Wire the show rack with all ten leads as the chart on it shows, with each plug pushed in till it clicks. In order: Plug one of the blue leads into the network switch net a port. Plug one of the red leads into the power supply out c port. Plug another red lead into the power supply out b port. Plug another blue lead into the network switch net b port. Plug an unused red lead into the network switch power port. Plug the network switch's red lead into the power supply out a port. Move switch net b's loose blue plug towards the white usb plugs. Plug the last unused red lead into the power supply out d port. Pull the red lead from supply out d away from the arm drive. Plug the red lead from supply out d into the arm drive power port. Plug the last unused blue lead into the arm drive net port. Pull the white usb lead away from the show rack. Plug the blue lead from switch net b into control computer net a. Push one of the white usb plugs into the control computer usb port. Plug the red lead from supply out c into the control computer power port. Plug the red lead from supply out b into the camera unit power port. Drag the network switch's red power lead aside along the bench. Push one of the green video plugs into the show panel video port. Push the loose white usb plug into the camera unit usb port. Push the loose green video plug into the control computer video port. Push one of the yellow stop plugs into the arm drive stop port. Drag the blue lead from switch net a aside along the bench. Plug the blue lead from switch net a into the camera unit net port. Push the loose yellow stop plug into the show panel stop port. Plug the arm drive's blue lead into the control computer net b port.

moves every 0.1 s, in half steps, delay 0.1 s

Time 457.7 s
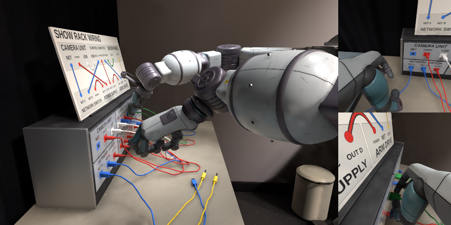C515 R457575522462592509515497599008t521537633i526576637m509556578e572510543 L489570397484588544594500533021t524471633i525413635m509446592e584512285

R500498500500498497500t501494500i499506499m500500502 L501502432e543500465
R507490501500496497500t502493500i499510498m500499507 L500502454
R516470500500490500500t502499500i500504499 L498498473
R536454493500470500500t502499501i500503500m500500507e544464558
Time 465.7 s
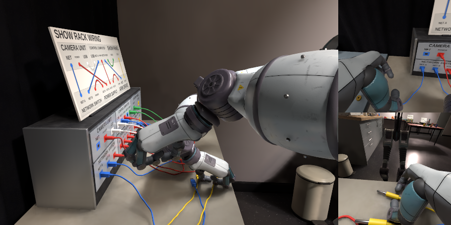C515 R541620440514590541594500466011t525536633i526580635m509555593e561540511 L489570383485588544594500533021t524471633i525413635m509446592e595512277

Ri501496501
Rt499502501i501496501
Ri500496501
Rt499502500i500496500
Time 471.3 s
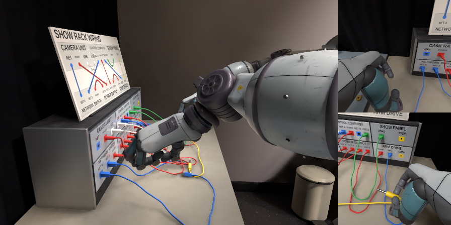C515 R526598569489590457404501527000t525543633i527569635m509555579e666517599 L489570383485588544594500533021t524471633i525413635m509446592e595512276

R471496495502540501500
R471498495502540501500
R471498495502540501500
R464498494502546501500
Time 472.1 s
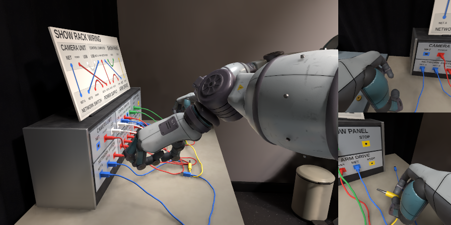C515 R509596570463590476449502586000t525543632i527569635m509555579e649521597 L489570383485588544594500533021t524471633i525413635m509446592e595512277

R423502495503584500500
R415506494503578500500
R408514496504560498500e354524433
R407518498504538498500e379518434
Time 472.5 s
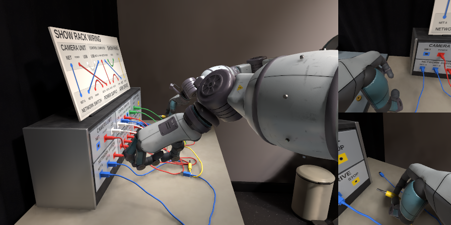C515 R494597571455589497497502600000t525543633i527569635m509555579e627526589 L489570383485588544594500533021t524471633i525413635m509446592e595512277

R422520499504518498500e413516446
R442520500e441514461
R462514500
R474508497
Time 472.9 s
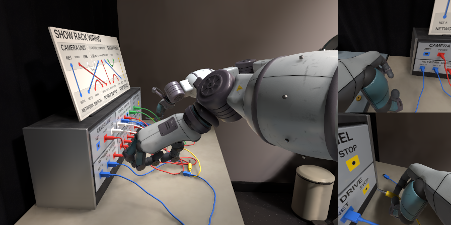C515 R479601573457590504509500600000t525543632i527569635m509555579e607529578 L489570383485588544594500533021t524471633i525413635m509446592e595512277

R484504498t505522488i505479486
R493504499t505519490i504483489m500501498
Rt504515492i503486491m500501497
R498500499t503511495i502490494
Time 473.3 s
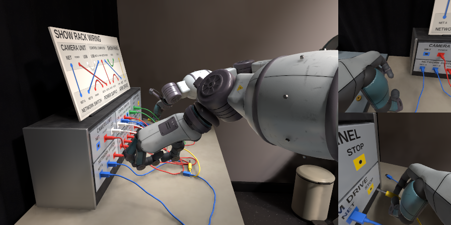C515 R476602573457590504509500600000t526543633i527569635m509556577e604530576 L489570383485588544594500533021t524471633i525413635m509446592e595512276

Rt503510495m499500500
Rm500500501
hold
hold
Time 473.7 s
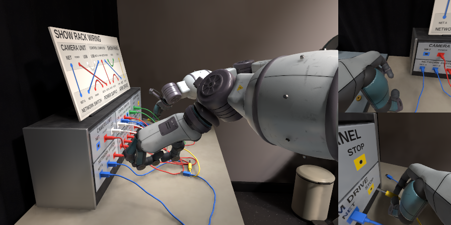C515 R476602573457590504509500600000t526543632i527569635m509556577e604530576 L489570383485588544594500533021t524471633i525413635m509446592e595512276

R498500499497500498500m500500501
R497500500494500495500
R494498501491500493500
R493496499489500491500
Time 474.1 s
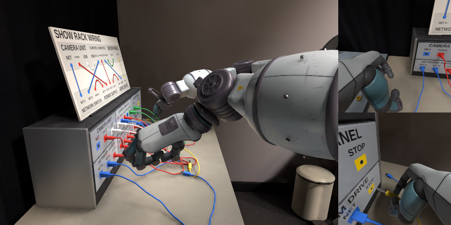C515 R476602572459591502509502600000t526543632i527569635m509556578e604530575 L489570383485588544594500533021t524471633i525413635m509446592e595512276

R493494499487498490500
R493496499486498489500
R492496501485500490500
R490496503486500492500
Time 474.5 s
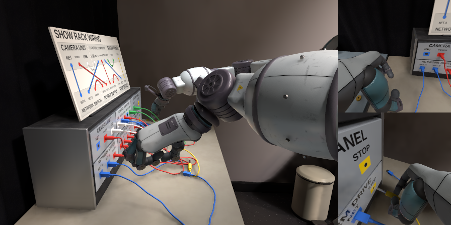C515 R475602572466594492509512599000t526543632i527569635m509556578e601530574 L489570383485588544594500533021t524471633i525413635m509446592e595512277

R490496503492498494500
R490498500
R490498500
R492498501
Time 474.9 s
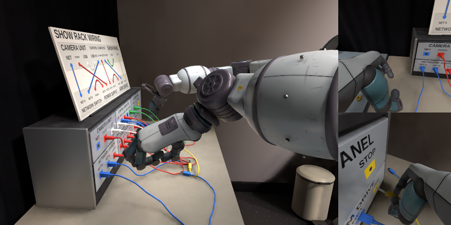C515 R473601572469594487509517598000t526543632i527569635m509556578e599529572 L489570383485588544594500533021t524471633i525413635m509446592e595512277

R495500503
R496500502500498500500
R495500503500496500500e498492499
R493500505500496500500
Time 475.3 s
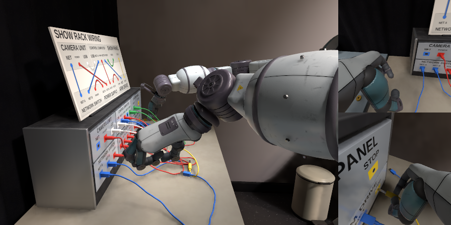C515 R472601572470594486508517598000t526543632i527569635m509556578e598529571 L489570383485588544594500533021t524471633i525413635m509446592e595512276

R492500504500496500500
R490502503
R489500501
R487500500
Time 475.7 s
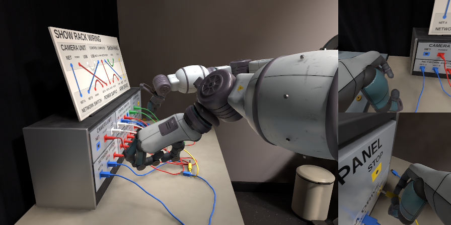C515 R470601573470594486506517598000t526543632i527569635m509556578e597529570 L489570383485588544594500533021t524471633i525413635m509446592e595512277

R487500500t503513494i503488492m500499501
R484500500t503516493i503485491
R484502500t503518491i503483489
R486500499t504521489i503480486
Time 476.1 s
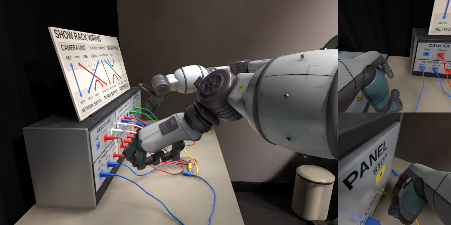C515 R468601573470594486506517598000t525543632i529569635m509556579e595529569 L489570383485588544594500533021t524471633i525413635m509446592e595512277

R482500501t505523488i503478484
R480502502t506524487i505477484
R479502501t504524486
R476502501
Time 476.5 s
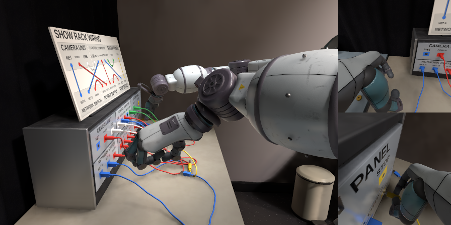C515 R467601573470594486506517598000t523543632i527569635m509555579e594529568 L490569383484588544594500533021t524471633i525413635m509446592e595512277

R497504500
hold
R500504500
hold
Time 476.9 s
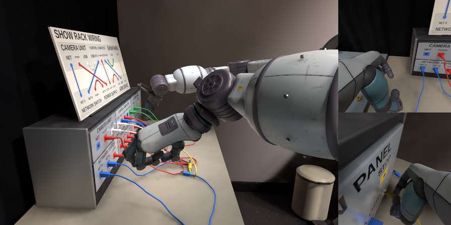C515 R467601573470594486506517598000t522543632i527569635m509556579e594529568 L489570383485588544594500533021t524471633i525413635m509446592e595512276

hold
hold
hold
hold
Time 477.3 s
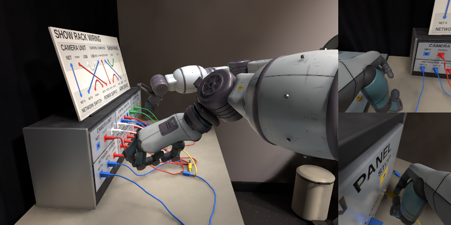C515 R467601573470594486506517598000t522543632i527569635m509556579e594529568 L489570383485588544594500533021t524471633i525413635m509446592e595512277

hold
hold
hold
hold
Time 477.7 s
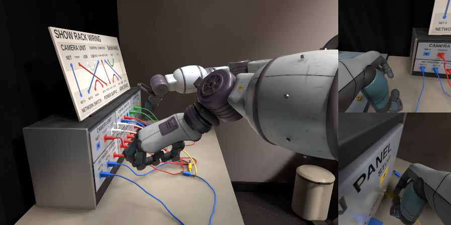C515 R467601573470594486506517598000t522543632i527569635m509556579e594529568 L489570383485588544594500533021t524471633i525413635m509446592e595512277

hold
hold
hold
hold
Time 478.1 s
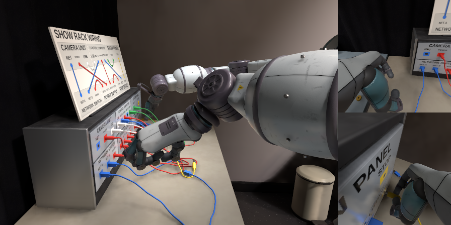C515 R467601573470594486506517598000t522543632i527569635m509556579e594529568 L489570383485588544594500533021t524471633i525413635m509446592e595512277

hold
hold
R498502499t502513494i502488493
Rt500501500i500499500
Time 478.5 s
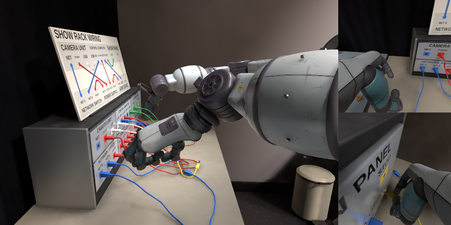C515 R467601573470594486506517598000t522543632i527569635m509556579e594529568 L489570383485588544594500533021t524471633i525413635m509446592e595512277

Rt500499500i500501500
hold
Rt501499500i500501500
Ri500501500
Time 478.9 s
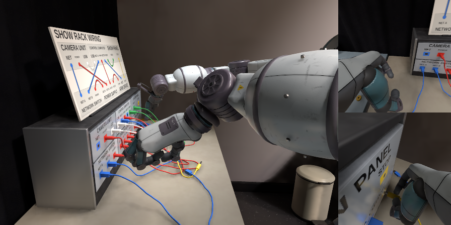C515 R467601573470594486506517598001t522542632i527571636m509555579e594529568 L489570383485588544594500533021t524471633i525413635m509446592e595512277

Rt500495500i499505500m500500501
Rt501491501i498511499m500499506
Rt502490501i499511499m500500507
Rt502496501i500505500m500500507
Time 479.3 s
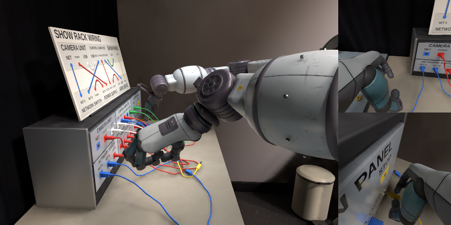C515 R467601573470594486506517598011t523535633i526578635m509555582e594529568 L489570383485588544594500533021t524471633i525413635m509446592e595512277

R500498500499500502500t501502500m500500507
R503500500499502504500t500504500m500500506
R507502501501504508500i500499500m500499505
R511504499501504511500
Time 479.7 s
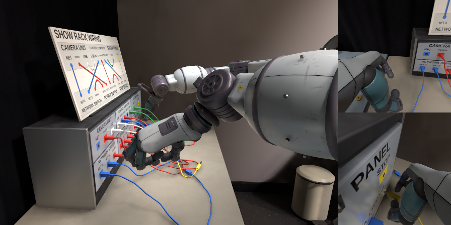C515 R467601573468594486506517598012t524535633i526581635m509555591e595530568 L489570383485588544594500533021t524471633i525413635m509446592e595512277

R514504498500506513500
R512504497502506514500
R510504497501504511500
R506502499499504507500
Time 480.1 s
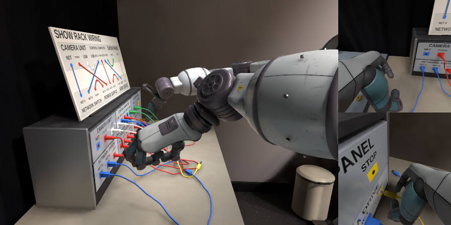C515 R469602573458590489509516598011t524536633i526581635m509554592e600531572 L489570383485588544594500533021t524471633i525413635m509446592e595512277

R503502500499502504500
hold
hold
Ri500498500
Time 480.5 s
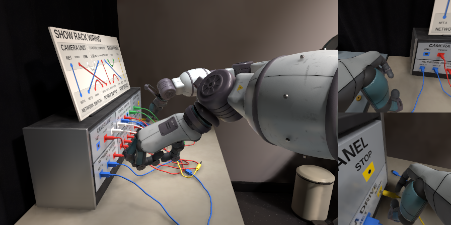C515 R469602573456589489509517598011t524536633i526581635m509554592e602532574 L489570383485588544594500533021t524471633i525413635m509446592e595512277

Rt500503500i500495500
Rt500503500
Rt500504500i500495500
Ri501495500
Rt500503500i501495500
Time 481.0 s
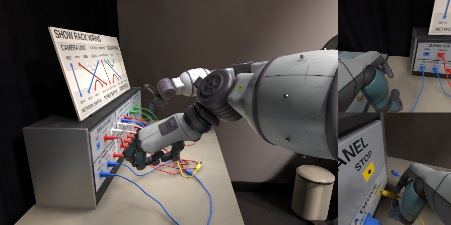C515 R470602573456589489509517598006t524539633i526576635m509554592e602532574 L489570383485588544594500533021t524471633i525413635m509446592e595512277

Rt500503500i501495500
Rt500500499i500495500
Rt500501499i500498499
Rt501506497i501495497m500500497
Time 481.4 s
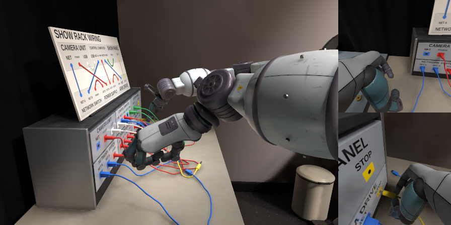C515 R470602573456589489509517598001t524541634i527571636m509554592e602532574 L489570383485588544594500533021t524471633i525413635m509446592e595512277

Rt502511495i502492494m500499496
Rt502512495i502490494
Rt502513495i502489494m500500496
Rm500500496
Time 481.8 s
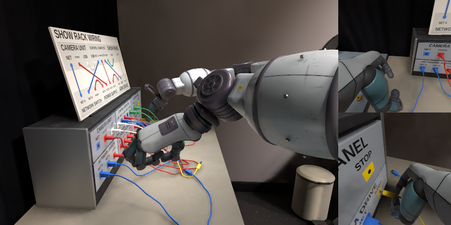C515 R470602572456589489509517598000t524543632i528569634m509553589e602532574 L489570383485588544594500533021t524471633i525413635m509446592e595512277

Rt501508497i501492497m500500496
Rt501506498i501494498m500500496
Rt501505498m500500496
Rt502507498i502492497m500500496
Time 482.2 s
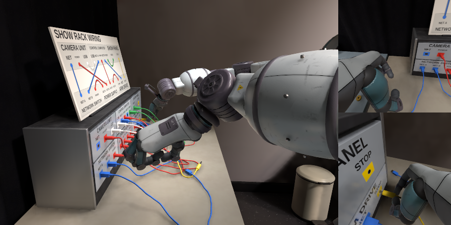C515 R470602573456589489509517598000t523543632i527569635m509553584e602532574 L489570383485588544594500533021t524471633i525413635m509446592e595512277

R497500500t502512495i502488494m500501498
R494500501t503514494i503487493m500502498
R489500501t503517492i503484491
R487500500t504519491i503482489
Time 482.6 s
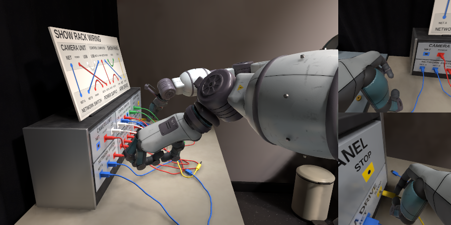C515 R470602573456589489509517598000t523544633i528569635m509554580e602532574 L489570383485588544594500533021t524471633i525413635m509446592e595512277

R484500500t505521489i502480487m500501499
R484500500500502500500t506523487i504478485
R482500501t507525486i505476484
R479500501
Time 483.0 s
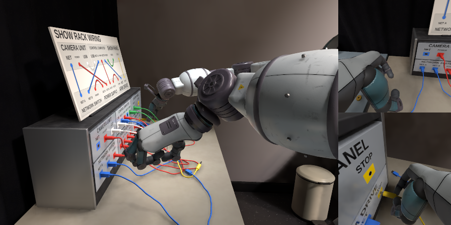C515 R469602573455589490510517598000t520545632i527568635m509556579e601532573 L490569383484588544594500533021t524471633i525413635m509446592e595512277

R477500500
R476500501
R476500501
R497504498
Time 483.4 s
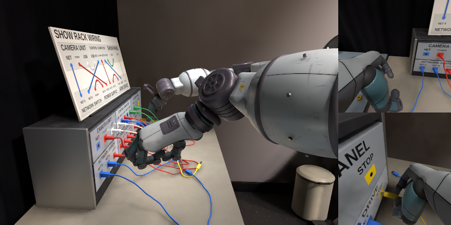C515 R468602573455589490511516598000t518545631i528568635m509556579e600532572 L490569383484588544594500533021t524471633i525413635m509446592e595512277

R498504499
hold
hold
hold
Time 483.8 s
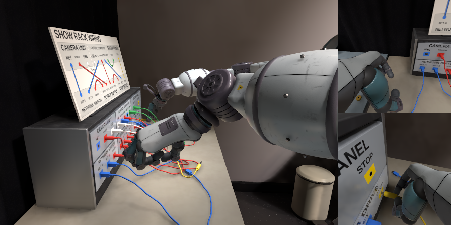C515 R468602573455589490511517598000t518545632i528568635m509556579e601532573 L489570383485588544594500533021t524471633i525413635m509446592e595512277

hold
R489498494
R486498492500498497500
R484498495
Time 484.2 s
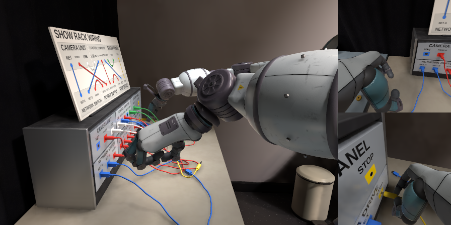C515 R468602573455589490511517598000t518545632i528568635m509556579e601532572 L490570383485588544594500533021t524471633i525413635m509446592e595512277

R482498496
R483498499
R484498500
R484498500
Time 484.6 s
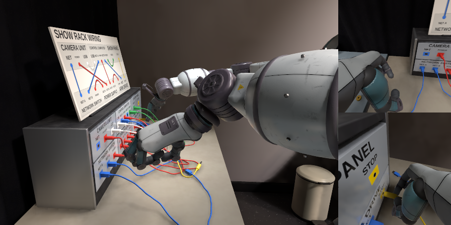C515 R467601573456589490511517598000t518545632i528568635m509556579e599532571 L490570383485588544594500533021t524471633i525413635m509446592e595512277

R483500502500498500500
R483502502
R484504500
R484504500
